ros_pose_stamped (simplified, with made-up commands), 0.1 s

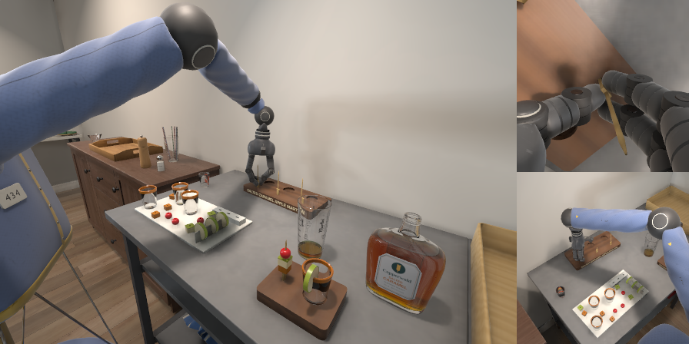R 833 173 52, -9 -2 -100, -94 32 8, 0, tips 0 -9 176, 15 9 178, -15 6 177. Base. Camera 529 -701 401, 31 90 -32, 95 -32 1
pose: {position: {x: 0.8330, y: 0.1734, z: 0.0523}, orientation: {x: 0.583, y: -0.811, z: -0.017, w: 0.042}}
gripper: {position: 0.0000}
thumb: {thumb_x: 0.0000, thumb_y: -0.0089, thumb_z: 0.1762}
index: {index_x: 0.0152, index_y: 0.0085, index_z: 0.1781}
middle: {middle_x: -0.0152, middle_y: 0.0059, middle_z: 0.1771}
base: {forward: 0.0000, left: 0.0000, turn_left: 0.000}

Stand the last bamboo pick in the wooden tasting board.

pose: {position: {x: 0.8326, y: 0.1732, z: 0.0499}, orientation: {x: 0.583, y: -0.811, z: -0.016, w: 0.042}}
middle: {middle_x: -0.0152, middle_y: 0.0056, middle_z: 0.1769}
